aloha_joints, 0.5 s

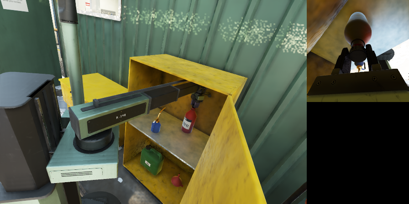R joints -32 214 214 0 -90 -155, 749 443 273, 0 0 -100, 14 -99 0, 36. Torso joints 661. Base. Camera 148 -483 809, 23 85 -48, 97 -18 14
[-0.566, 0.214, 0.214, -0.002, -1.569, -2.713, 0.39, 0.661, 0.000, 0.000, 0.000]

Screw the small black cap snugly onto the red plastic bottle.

[-0.566, 0.214, 0.214, -0.002, -1.570, -2.713, 0.28, 0.640, 0.000, 0.000, 0.000]
